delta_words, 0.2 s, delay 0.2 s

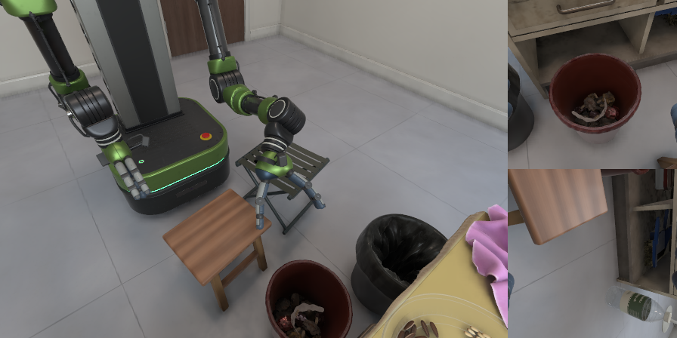R -284 513 424, 49 67 -56, 37 -74 -56, 126, tips 0 -75 146, 12 74 147, -12 74 147. L 90 485 345, 32 56 -77, -95 14 -30, 126, tips 0 75 146, 12 -74 147, -12 -74 146. Camera 908, 1 71 71, 100 -2 0

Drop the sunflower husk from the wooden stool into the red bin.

R right 0i500500500m500500500 L left 1 away 2 tipaway 0t500500500i500500500m500500500
